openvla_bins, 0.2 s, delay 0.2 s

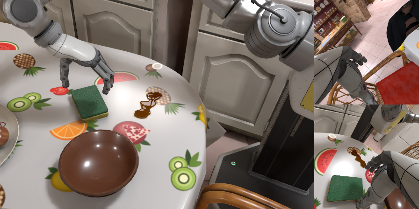R -180 -56 790, -6 71 70, 100 5 3, 86, tips 10 0 134, 25 102 136, 6 102 135, -11 102 131. L 244 180 271, -5 71 71, 39 -64 67, 104, tips 9 10 133, 25 -112 135, 6 -113 135, -11 -113 131. Camera 633, 6 -71 -70

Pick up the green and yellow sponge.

126 130 138 129 108 107 211 128 128 128 128 128 128 128 128 128 128 128 128 128 128 128 128 128 128 255 128 128 128 128 128 128 128 128 128 128 128 128
